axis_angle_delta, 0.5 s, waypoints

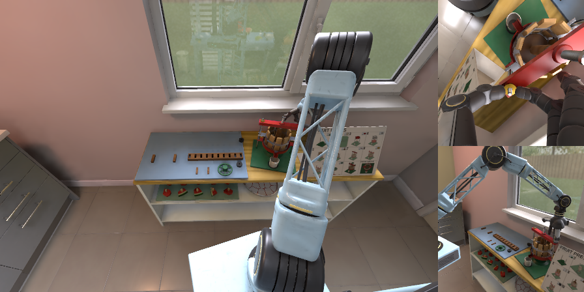R 644 -501 257, 2 1 -100, 93 37 2, 17, tips 0 -23 158, 30 100 173, 0 18 161, -30 111 168. Camera 17 180 919, 66 -19 -72, -28 -96 0

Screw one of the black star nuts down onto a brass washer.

position: 0.0 0.0 1.6; rotation: -0.93 0.37 -0.03 0.5; gripper: 3.2; thumb: 0.0 -0.6 0.0; index: 0.0 2.0 -1.2; middle: 0.0 0.8 0.0; ring: 0.0 1.0 -0.8
